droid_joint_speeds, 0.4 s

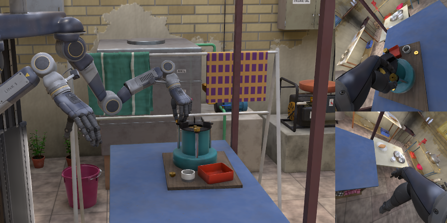R joints 54 57 -66 120 40 -98 40, 463 -203 331, 0 0 -100, 100 0 0, 96, tips 15 -12 123, 21 106 124, 4 106 125, -13 107 122, -28 104 102. L joints 62 37 -11 76 44 -100 -67, 427 497 204, 0 0 -100, -89 46 0, 19, tips 14 -25 125, 24 -60 126, 7 -59 125, -10 -40 66, -21 -39 59. Torso joints 714. Base. Camera 1268 -1162 735, -46 85 -26, 88 48 -1

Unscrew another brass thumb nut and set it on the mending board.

[0.00, 0.00, 0.00, 0.00, 0.00, 0.00, 0.00, 0.00, 0.000, 0.000, 0.000, 0.000, 0.000, 0.000, 0.000, 0.000, 0.000, 0.000, 0.000, 0.000, 0.000, 0.000, 0.000, -0.32, -0.57, 0.08, 0.83, -1.15, 0.64, 1.98, 0.97, 0.001, -0.012, -0.004, -0.001, 0.008, -0.002, 0.001, 0.006, -0.004, 0.000, 0.000, -0.009, 0.004, 0.001, -0.009, 0.000, 0.000, 0.000, 0.000]
